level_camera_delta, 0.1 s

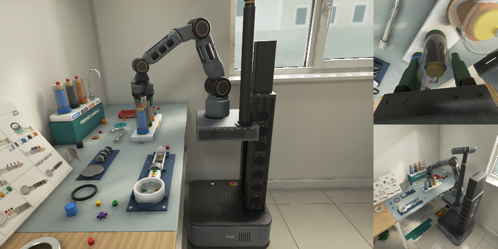R -220 286 1071, -1 100 0, 68 0 73, 56. Base. Camera 427, -1 35 94, 100 4 0

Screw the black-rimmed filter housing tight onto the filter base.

R501499501499557499494 B500500500
